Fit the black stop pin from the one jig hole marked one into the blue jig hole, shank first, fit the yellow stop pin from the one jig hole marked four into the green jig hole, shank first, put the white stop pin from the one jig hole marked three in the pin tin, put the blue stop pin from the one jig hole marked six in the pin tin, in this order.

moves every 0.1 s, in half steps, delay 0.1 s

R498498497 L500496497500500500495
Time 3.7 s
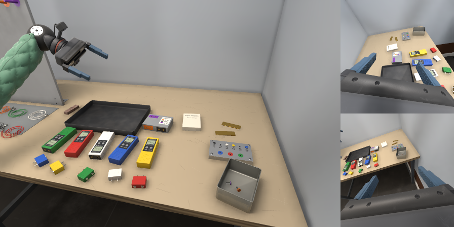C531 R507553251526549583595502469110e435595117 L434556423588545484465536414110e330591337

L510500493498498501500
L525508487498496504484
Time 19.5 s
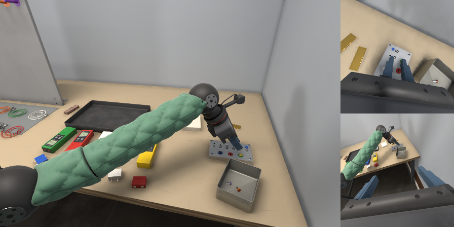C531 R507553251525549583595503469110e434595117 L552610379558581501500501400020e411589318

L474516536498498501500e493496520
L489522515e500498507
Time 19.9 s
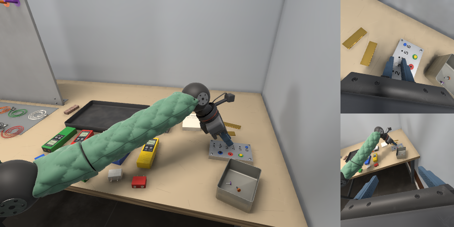C531 R507554251526549583595503469110e434595117 L549615384557582501501500400020e409589321

hold
L497498500
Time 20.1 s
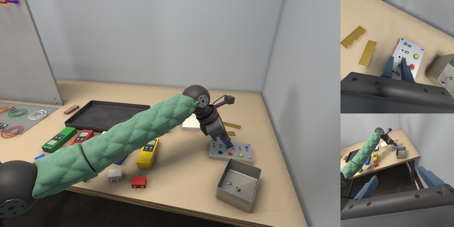C531 R507553251525549583595503469110e434595117 L549615384557582501501500400020e409589321

hold
L497498500
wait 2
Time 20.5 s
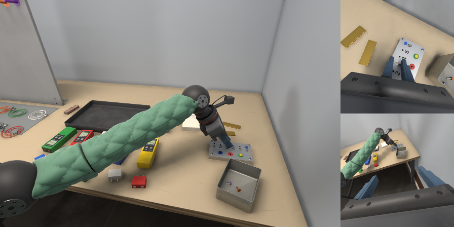C531 R507553251526549583595503469110e434595117 L549615384557582501501500400020e409589321

hold
L499498498
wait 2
L499498498499500498489
hold
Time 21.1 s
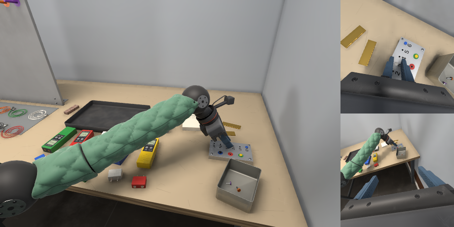C531 R507553251526549583595503469110e434595117 L549615384558582501501500400020e409589320

hold
hold
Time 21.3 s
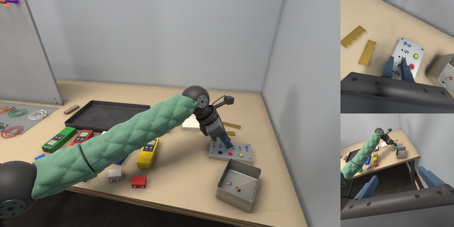C531 R507553251526549583595503469110e434595117 L549615384558581501501500400010e409589320

L499498498
hold
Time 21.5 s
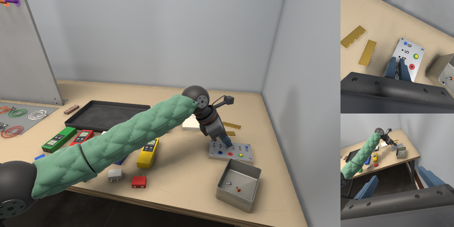C531 R507553251526549583595503469110e434595117 L549615384558582501501500400010e409589320

L499498498500500500500
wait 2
L499490498500500500497
L499482498500500500497
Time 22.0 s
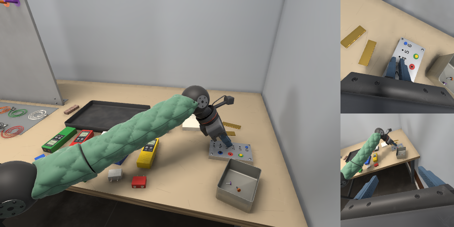C531 R507553251526549583595503469110e434595117 L549615384558582501501500400010e409589320

L499476498
L499472498
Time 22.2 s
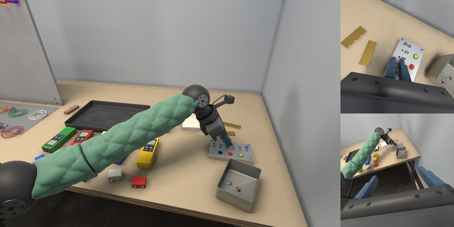C531 R507554251526549583595503469110e434595117 L549614384558582501501500400010e409589320

L498464494500504500497
L495456486500510500497
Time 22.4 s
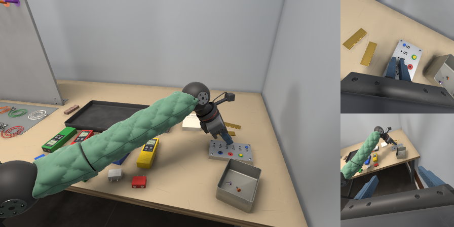C531 R507553251526549583595503469110e434595117 L549611383558582501501500400009e410589321

L492450469501520502500
L489448451500524503500
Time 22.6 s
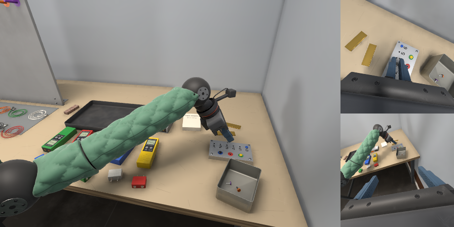C531 R507553251526549583595503469110e434595117 L549606382558582498496500400009e410588322

L486458426500520503500e493504498
L482474411500512503500
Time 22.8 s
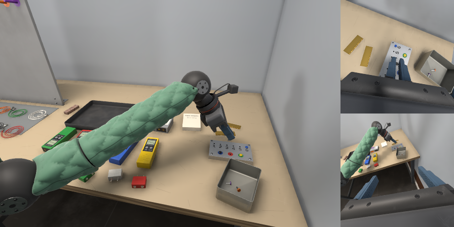C531 R507553251526549583595503469110e434595117 L548601376556582493488500401009e408589321

L479488401500508500500
L481492403
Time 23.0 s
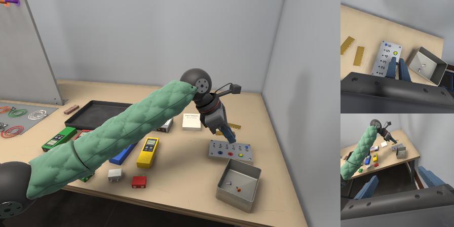C531 R507553251526549583595503469110e434595117 L545599366555583491484500401009e405592317

L481498410
L483498423
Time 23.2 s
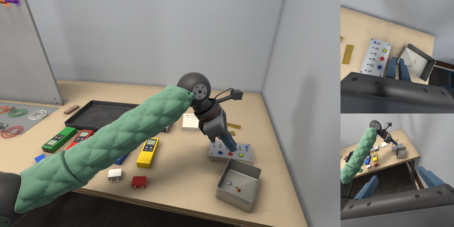C531 R507553251526549583595503469110e434595117 L543599355556583491483501401009e403595311

L489500444e491510474
L492500462
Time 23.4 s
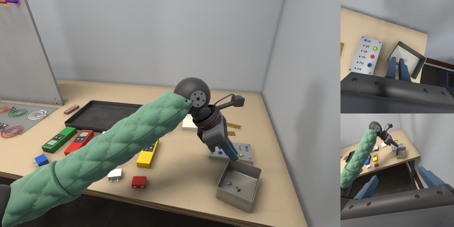C531 R507553251526549583595503469110e434595117 L542599348556583491483501401009e401596307

L494496482
hold
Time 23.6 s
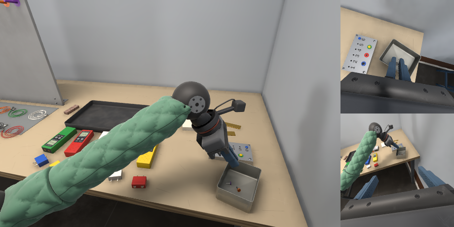C531 R507553251526549583595503469110e434595117 L541599344556583491483501401009e400597306

hold
hold
